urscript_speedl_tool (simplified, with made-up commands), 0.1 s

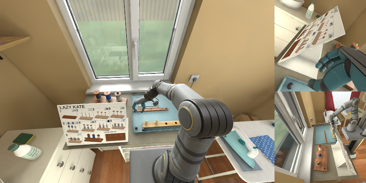R 11 522 351, -4 96 -27, -98 1 18, 27, tips 13 20 104, 18 59 105, 4 60 105. Base. Camera 717, 0 69 72, 100 0 0

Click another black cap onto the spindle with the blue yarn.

speedl(in_tool([0.022, -0.080, 0.193, 0.04, 0.09, -0.15]), a=5)
rq_move(167)
set_thumb([0.000, 0.000, 0.000])
set_index([0.000, 0.000, 0.000])
set_middle([0.000, 0.000, 0.000])
set_base([0.000, 0.000, 0.00])
